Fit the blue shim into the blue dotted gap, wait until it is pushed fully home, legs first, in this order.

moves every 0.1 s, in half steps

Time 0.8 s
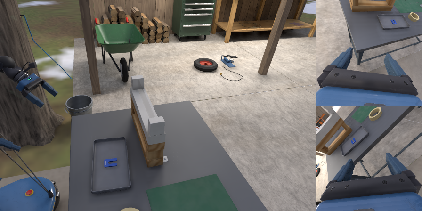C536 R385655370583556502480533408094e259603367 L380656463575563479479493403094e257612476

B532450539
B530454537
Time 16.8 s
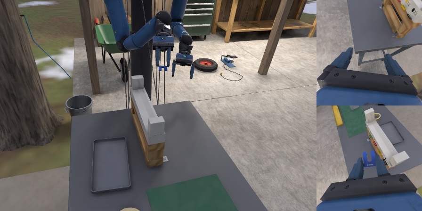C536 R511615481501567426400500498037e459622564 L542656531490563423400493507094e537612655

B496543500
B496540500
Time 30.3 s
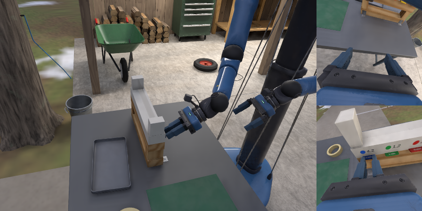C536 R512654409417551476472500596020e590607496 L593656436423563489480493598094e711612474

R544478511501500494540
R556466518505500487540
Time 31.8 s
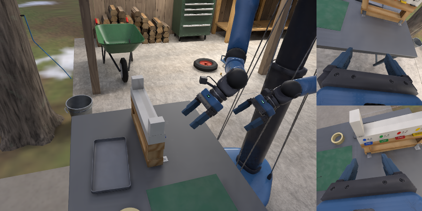C536 R532640415430568479472500596070e597612502 L593656436423563489480493598094e711612474

hold
hold
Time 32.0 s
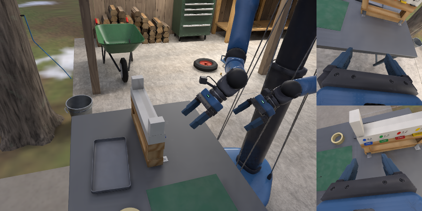C536 R532640415430568479472500596070e597612502 L593656436423563489480493598094e711612474

hold
hold
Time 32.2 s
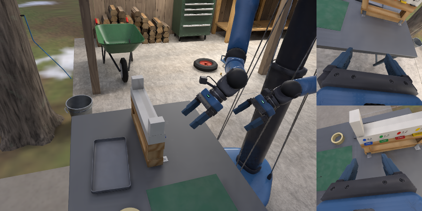C536 R532640415430568479472500596070e597612502 L593656436423563489480493598094e711612474

hold
hold
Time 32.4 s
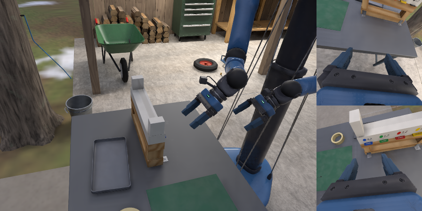C536 R532640415430568479472500596070e597612502 L593656436423563489480493598094e711612474

hold
hold
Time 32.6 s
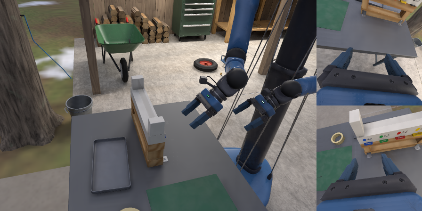C536 R532640415430568479472500596070e597612502 L593656436423563489480493598094e711612474

hold
hold
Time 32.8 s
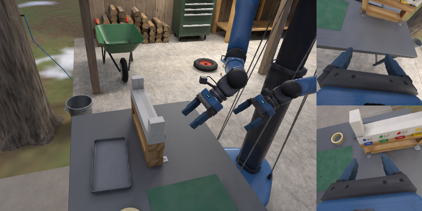C536 R532640415430568479472500596070e597612502 L593656436423563489480493598094e711612474

hold
hold
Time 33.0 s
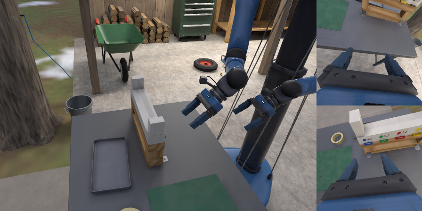C536 R532640415430568479472500596070e597612502 L593656436423563489480493598094e711612474

hold
hold
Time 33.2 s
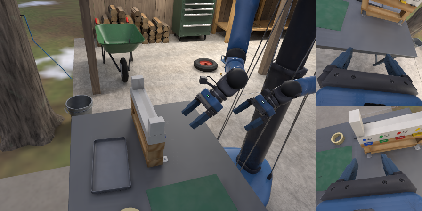C536 R532640415430568479472500596070e597612502 L593656436423563489480493598094e711612474

done
